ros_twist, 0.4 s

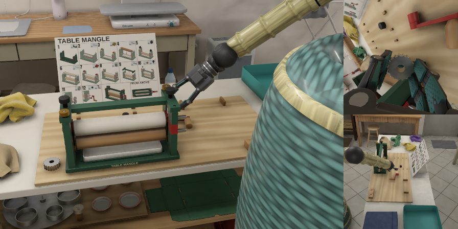R 646 -504 136, 53 50 -69, -81 7 -58, 46. Base. Camera 64 462 706, 46 -74 -49, -84 -54 2

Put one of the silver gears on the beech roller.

twist: {linear: {x: -0.074, y: 0.001, z: -0.040}, angular: {x: 0.61, y: 0.02, z: -0.30}}
gripper: {position: 0.038}
cmd_vel: {linear: {x: 0.000, y: 0.000}, angular: {z: 0.000}}
